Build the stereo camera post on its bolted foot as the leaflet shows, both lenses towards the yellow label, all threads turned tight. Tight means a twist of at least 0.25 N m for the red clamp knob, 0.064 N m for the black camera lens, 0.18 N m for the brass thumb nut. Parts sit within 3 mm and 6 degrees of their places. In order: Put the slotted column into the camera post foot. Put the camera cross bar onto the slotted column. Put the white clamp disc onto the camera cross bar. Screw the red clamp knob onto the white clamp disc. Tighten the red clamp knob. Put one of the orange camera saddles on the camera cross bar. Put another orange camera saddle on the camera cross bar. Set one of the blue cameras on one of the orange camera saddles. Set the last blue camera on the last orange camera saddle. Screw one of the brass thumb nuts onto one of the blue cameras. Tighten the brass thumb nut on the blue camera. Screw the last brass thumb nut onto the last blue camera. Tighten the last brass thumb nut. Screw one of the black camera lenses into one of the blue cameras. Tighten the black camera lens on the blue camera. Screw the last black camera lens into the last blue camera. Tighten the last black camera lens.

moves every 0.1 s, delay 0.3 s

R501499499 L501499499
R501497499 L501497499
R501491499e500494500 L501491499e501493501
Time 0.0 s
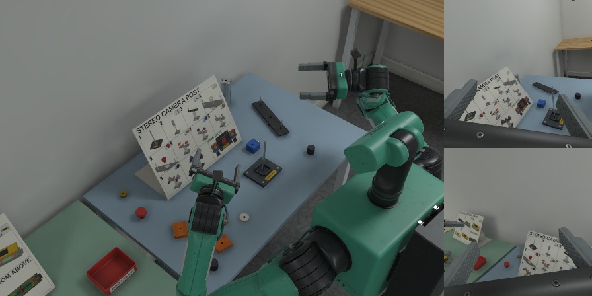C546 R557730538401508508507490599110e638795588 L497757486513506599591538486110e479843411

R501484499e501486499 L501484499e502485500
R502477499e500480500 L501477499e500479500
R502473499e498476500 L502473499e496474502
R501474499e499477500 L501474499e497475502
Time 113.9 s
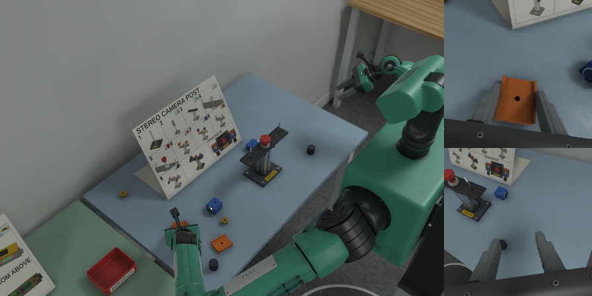C546 R610803612426567505506500600048e728789563 L462861502484564575598501520048e488785379

hold
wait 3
L500495499
L501490499e498494498
L503481501500498500500e499494496
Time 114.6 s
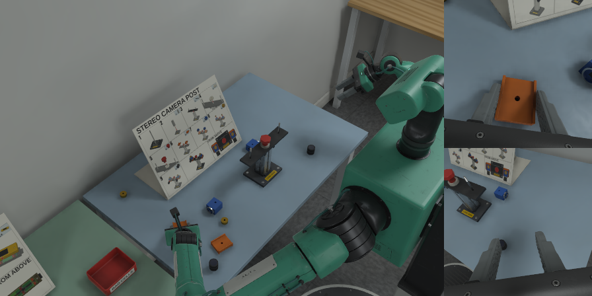C546 R610803612426567505506500600048e728789563 L462861502484564575598501520048e488785379

L506473503500497500500
L512466506500495500500
L517461510500493500500
L522461513500491500500
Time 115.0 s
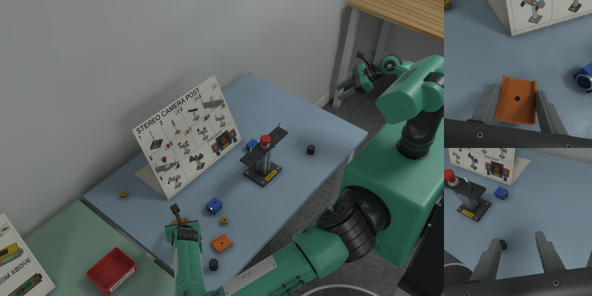C546 R609803612426567505506500600048e728789563 L464853503482564575597501523048e488783377

L526463516500491500500
L530466518501491500500e500514516
L532468519501491500500
L534470520500491500500
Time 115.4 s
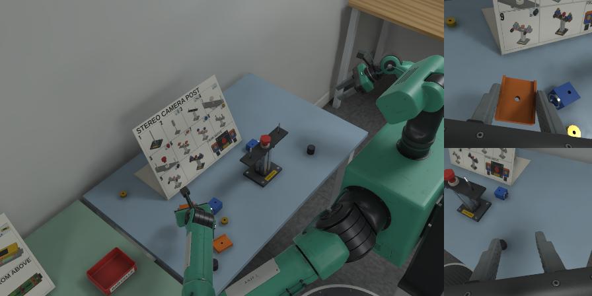C546 R610803612426567505506500600048e728789563 L473837509473564572594500534048e490787378

L535473520500491500500
L536475521500491500500
L535478521500491500500e500519547
L532483518500492500500e490498546
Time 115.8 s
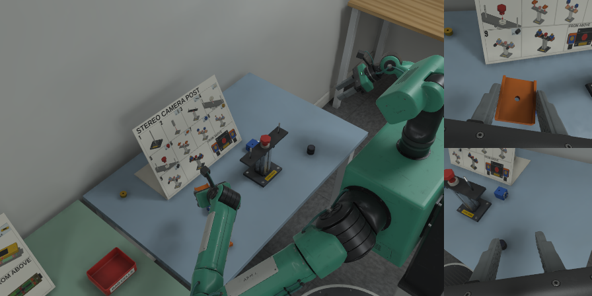C546 R610803613426567505506500600048e728789563 L488824518464564568588500547048e490796389

L527486515500494500500e478473543
L523488513500495500500e477465541
L528488515500494500500e485472550
L535486519499492500500e496484562
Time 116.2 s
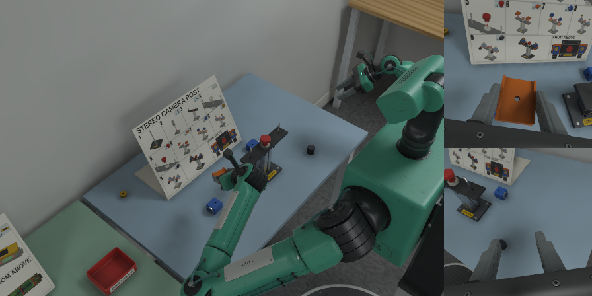C546 R610804613426567505506500600048e728789563 L502816526456564563582500558048e486795409

L539486522499491500500e505492567
L539489522500491500500e511494566
L538491520500492500500e513487563
L536493519500492500500e513481559
